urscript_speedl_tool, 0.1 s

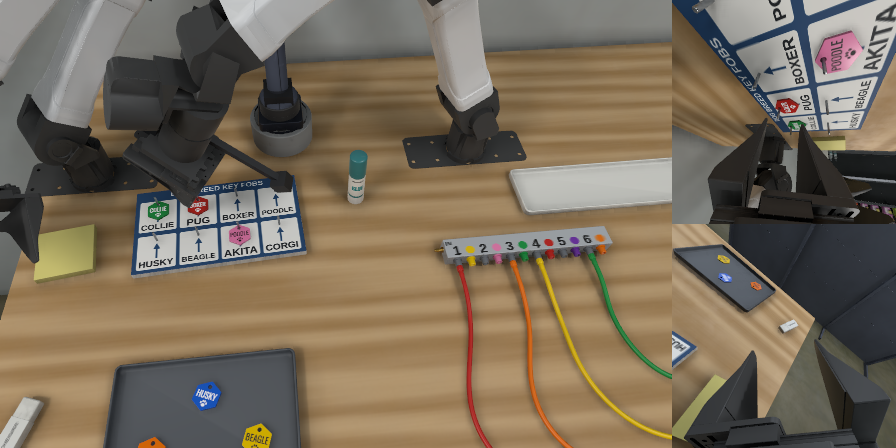R -375 469 271, 33 44 -83, -58 -61 -55, 75. L -191 535 423, -47 86 18, -34 0 -94, 42. Camera 1405, 1 82 57, 100 -2 0

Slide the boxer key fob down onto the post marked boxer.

speedl(in_tool([0.000, 0.000, 0.000, 0.00, 0.00, 0.00]), a=5) # right
rq_move(0) # right
speedl(in_tool([0.031, -0.004, 0.026, -0.02, 0.03, 0.00]), a=5) # left
rq_move(112) # left
